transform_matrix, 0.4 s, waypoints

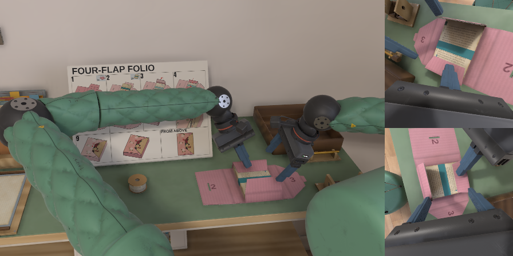R 654 113 77, 12 40 -91, 90 33 27, 90. L 688 191 37, -15 -51 -85, -44 80 -40, 0. Camera -221 202 733, 83 14 -54, 19 -98 3
right matrix: -0.409 0.905 0.122 0.654 0.853 0.331 0.404 0.113 0.325 0.269 -0.906 0.077; gripper: 0.090
left matrix: -0.883 -0.444 -0.148 0.688 -0.318 0.801 -0.507 0.191 0.344 -0.400 -0.849 0.037; gripper: 0.000

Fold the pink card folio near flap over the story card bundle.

right matrix: -0.363 0.932 -0.005 0.669 0.869 0.340 0.360 0.117 0.338 0.126 -0.933 0.048
left matrix: -0.883 -0.445 -0.151 0.688 -0.320 0.804 -0.501 0.191 0.344 -0.394 -0.852 0.030
